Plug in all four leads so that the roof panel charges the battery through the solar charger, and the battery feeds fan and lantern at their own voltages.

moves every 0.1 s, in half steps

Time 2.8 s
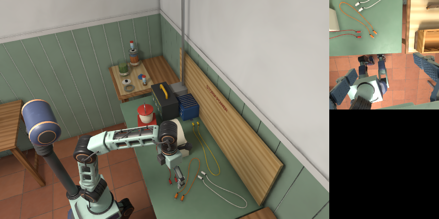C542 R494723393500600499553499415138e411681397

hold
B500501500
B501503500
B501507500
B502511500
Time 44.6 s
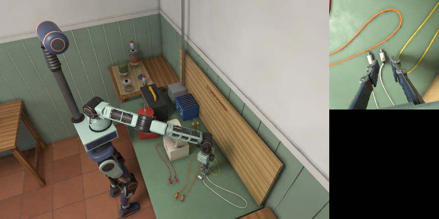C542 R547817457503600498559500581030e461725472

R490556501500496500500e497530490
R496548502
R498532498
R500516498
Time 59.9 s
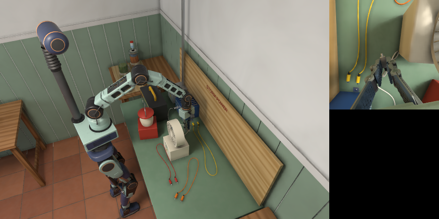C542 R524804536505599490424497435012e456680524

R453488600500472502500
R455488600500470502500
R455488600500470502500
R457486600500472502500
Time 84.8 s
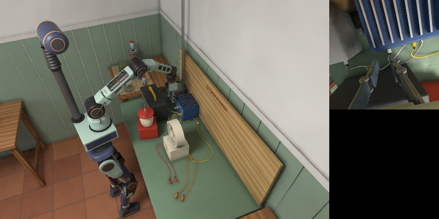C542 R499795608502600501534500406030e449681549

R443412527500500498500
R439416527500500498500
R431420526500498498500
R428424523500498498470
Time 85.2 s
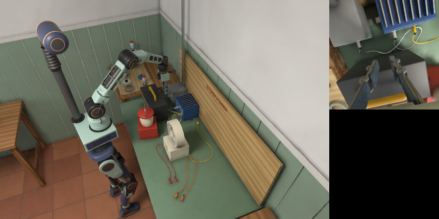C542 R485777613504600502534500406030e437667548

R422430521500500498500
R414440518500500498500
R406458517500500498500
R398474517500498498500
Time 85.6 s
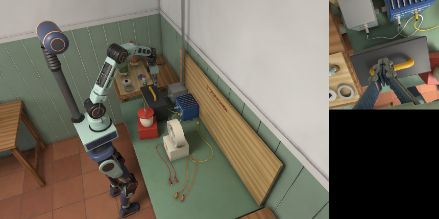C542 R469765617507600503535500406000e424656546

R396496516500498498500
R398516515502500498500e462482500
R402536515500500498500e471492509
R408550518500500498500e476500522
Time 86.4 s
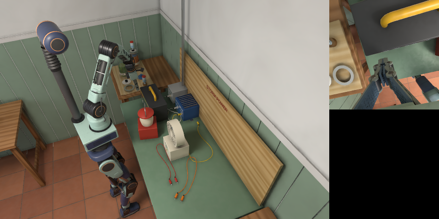C542 R430783626513599505535500406000e412656557

R489576531503500494500
R500556524502498496500
R505528513
R502508504502500498500
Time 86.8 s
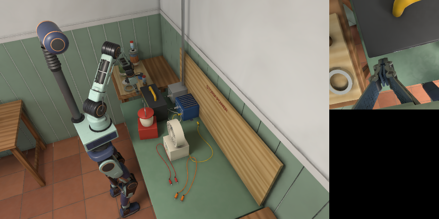C542 R428796631516599505536499407000e412663567

hold
hold
hold
hold
R502500500
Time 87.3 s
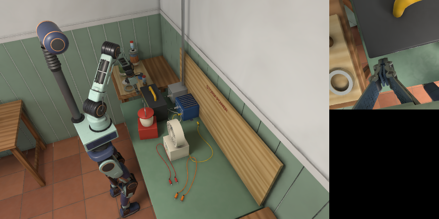C542 R428796631516598506536500407000e412663567

hold
hold
hold
R514498505
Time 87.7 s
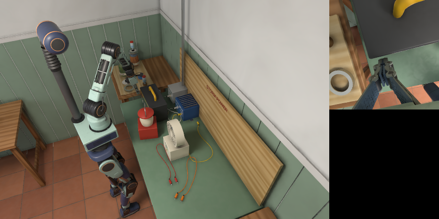C542 R429796631516598506536500407000e412663567

R527498511
R531498511
R531498511
R542496520500504498500
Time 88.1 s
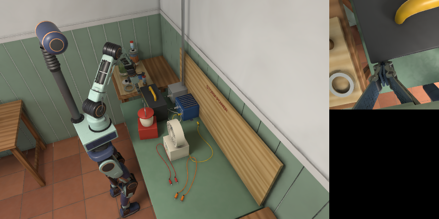C542 R431795632514599505535499406000e414664567

R552496529502508496500
R555496533505512494500
R557496535505512492500
R557494531505512492500
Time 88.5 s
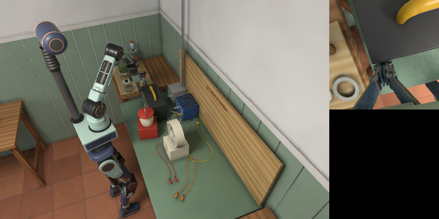C542 R433796636513599502529499404000e417668570

R560494530507514491500
R560494528505512490500
R562494528505512490500
R560494524505512490500
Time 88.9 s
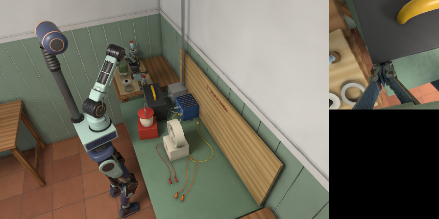C542 R436795640512599501522498402000e418671572

R560494524505512488500
R560494522505512488500
R562494520505512488500
R562492520505514488500
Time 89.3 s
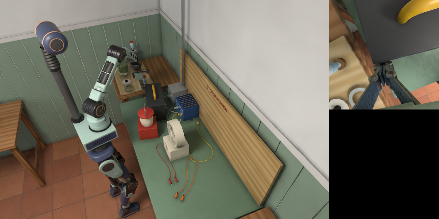C542 R439796644512599500514499401000e419673574

R563494518503514488500
R561494514503512488500
R561494514503512488500
hold
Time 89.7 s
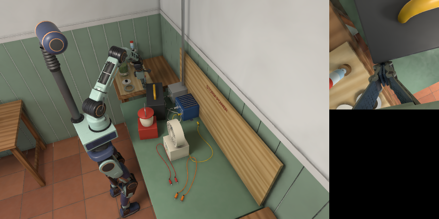C542 R442796647513599500507499400000e419676577

hold
hold
R543492496
hold
R541492494
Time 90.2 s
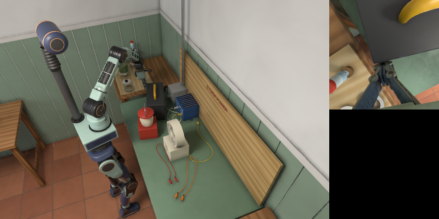C542 R444796648513599501506500400000e419677577

R546492498501506492500
R554492503501510492500
R554492503501508490500
R544494498e502500498
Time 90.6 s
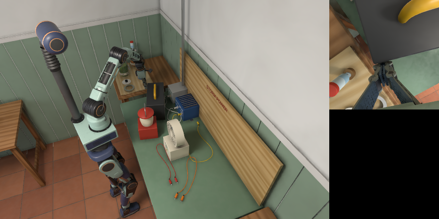C542 R445796649513599500502500400000e420678578

R521496488501504490500
R498498474499504490500
R479500446495504491500
R463500424492502495500
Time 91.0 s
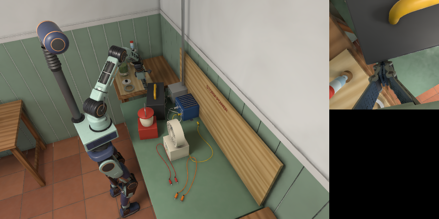C542 R444796643517599499500499400000e417674576

R464500414492500499500
R479500404492500499500
R491500399492500499500
R493500397492500501500
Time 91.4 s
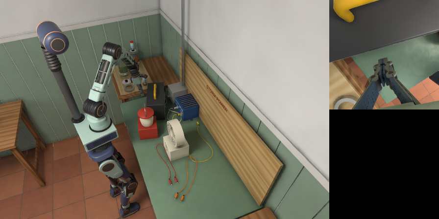C542 R438796623518598494500494400000e412664568

R499500398492500501500
R505500400492500501500
R511500405492502501500e506474458
R516500411
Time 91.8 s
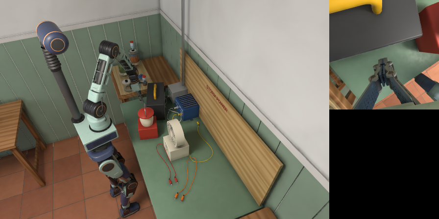C542 R439796601517598489500489401000e412657559

R521500428494500499500
R521498446
R525500472
R531498493
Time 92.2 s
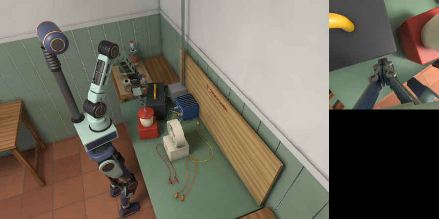C542 R444796589517598487500487401000e413655554

R530498501
R530496501
R543496496500496498500
R555494491500492496500
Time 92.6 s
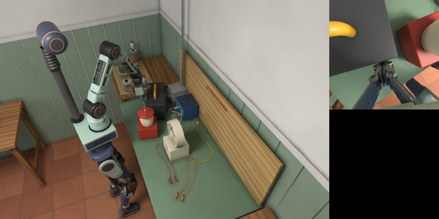C542 R446795589514598486502486401000e416655553

R561494488501490492500
R561496490501488490500
R561496492503490492500
R504502500500500500500
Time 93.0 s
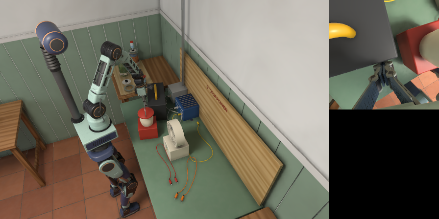C542 R449795586514598487507486401000e418655551

hold
hold
hold
hold
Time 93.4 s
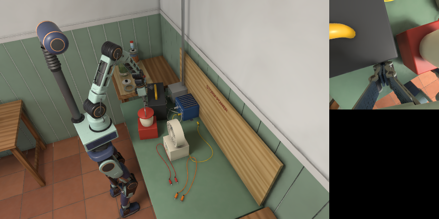C542 R449795586513598487507486401000e418655550

R512502499501500492500
R518502498501498488500
R524502496501498490500
R532500497
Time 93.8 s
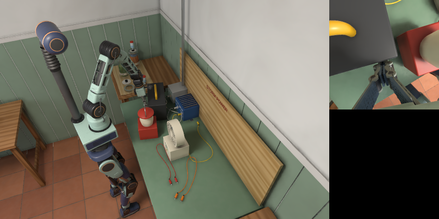C542 R449795586518598488509486401000e415655552

R541498494500500496500
R547498490500496496500
R549498490501496494500
R549500492501496492500
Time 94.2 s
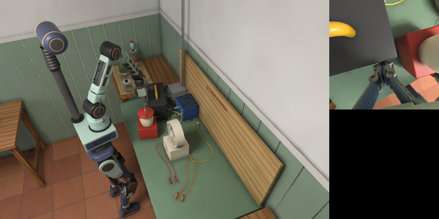C542 R451795585516598488512486402000e417655550

R549500492501496492500
R551498495501496492500
R551500495499496490500
R551500497501496490500
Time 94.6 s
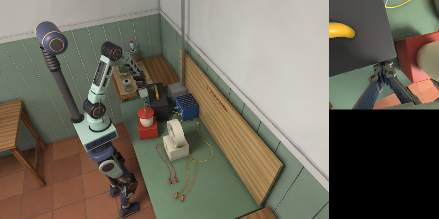C542 R453795583515598489517486402000e419655548

R551498497501494488500
R551498497501496488500
R550498499501496490500
R550498499503496492500
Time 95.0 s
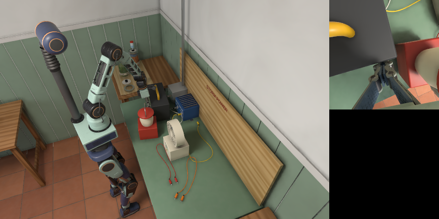C542 R455795582517598489521486403000e419655548

R552498499503496492500
R552498501503496490500
R552498501501496490500
R552498501501494490500
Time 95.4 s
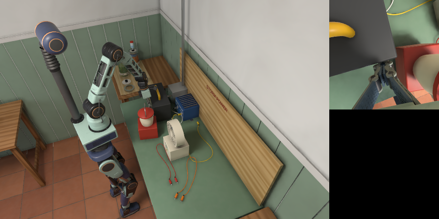C542 R458795581517598490526485405000e421655547

R552498501503496492500
R552498503505496490500
R548498504
R504504502500500500500
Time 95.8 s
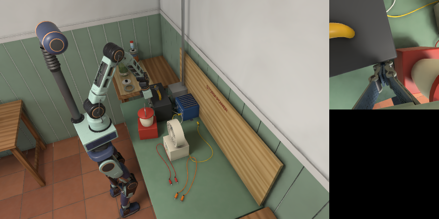C542 R460795580517598490529486405000e422655545

hold
hold
hold
hold
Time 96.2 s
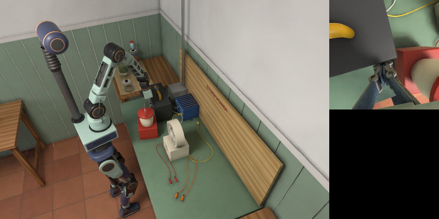C542 R460796580515598490529486405000e422655545

R514502499501500492500
R524502498503500486500
R532500499
R538498502
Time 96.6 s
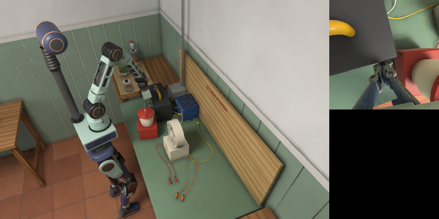C542 R460796580520598492529486405000e420655546

R548498500500500496500
R554498501503496494500
R554498501503496492500
R504502500500500500500
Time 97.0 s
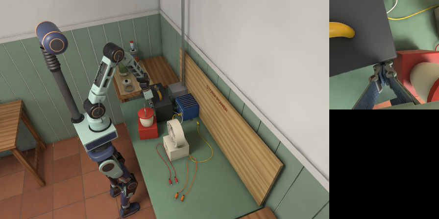C542 R461796579518598492531486406000e422655545

hold
hold
hold
R506502501
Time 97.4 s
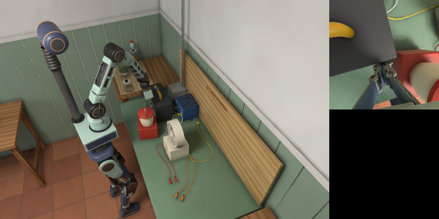C542 R461796579517598491532486406000e422655545

hold
R518500502500500496500
R534498503503500492500
R546498502503498492500
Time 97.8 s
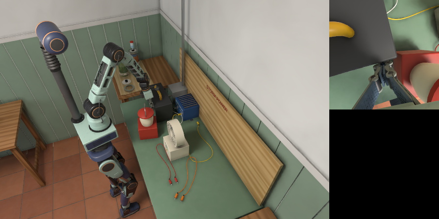C542 R461796579518598492532486406000e422655545

R556496501503494492500
R560496502503494492500
R560496502503494492500
R554496503503496494500
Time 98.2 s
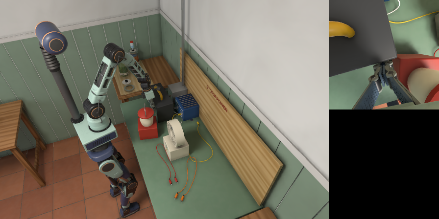C542 R464796578518598492537486408000e424656544

hold
R526500502
R500502500
R492502499
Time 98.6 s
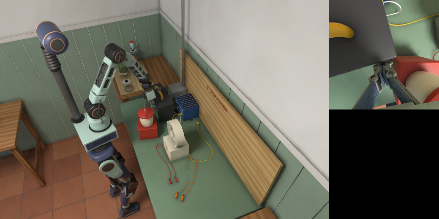C542 R466796578519598494538487408000e423655543

hold
hold
hold
hold
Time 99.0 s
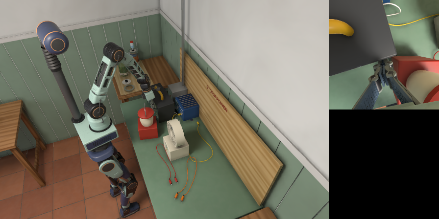C542 R465796578521597494537486408000e421654544

hold
R498500500
R496502500
hold
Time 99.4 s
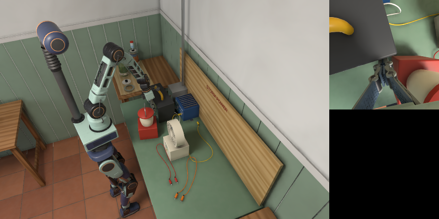C542 R464796578521597494537486408000e421654545

hold
hold
R501476494500492500530
R503454486500482500500
R506440476500474500500
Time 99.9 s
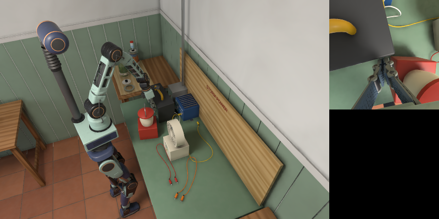C542 R465791576522597495543486411007e419651540

R513438471500468500500
R525442470500466500500
R539454469500466500500
R561472471500464500500
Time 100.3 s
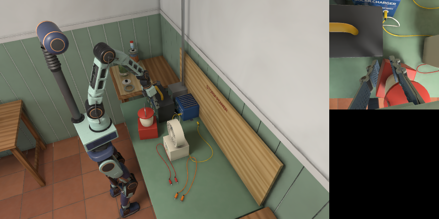C542 R470779570523597501563486424030e413646527

R581490473500464500500
R594510479500466500500
R598526485500466500500
R593534489500466500500
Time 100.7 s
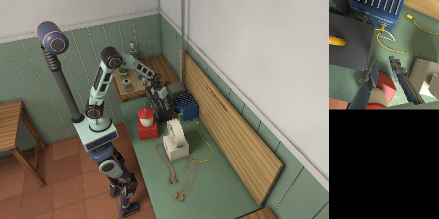C542 R489780565521598506581486443030e426651521

R589536490500464498500
R585538494500464498500
R583540496500464498500
R580542499500464498500
